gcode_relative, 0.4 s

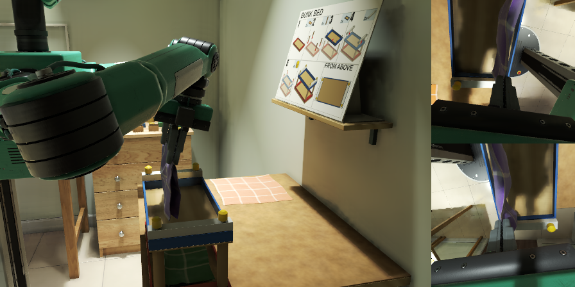R 366 -314 295, -24 0 -97, 97 -1 -24, 2. L 369 -150 293, -24 1 -97, -97 0 24, 2. Base. Camera 292 -1020 518, 22 94 -26, 97 -23 0

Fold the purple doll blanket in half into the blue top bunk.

T1 G91 G1 X-35.2 Y-0.3 Z-7.1 A0.2 B0.8 C0.0 S0.0
T2 G91 G1 X-35.1 Y0.1 Z-6.6 A0.2 B0.8 C0.0 S0.0
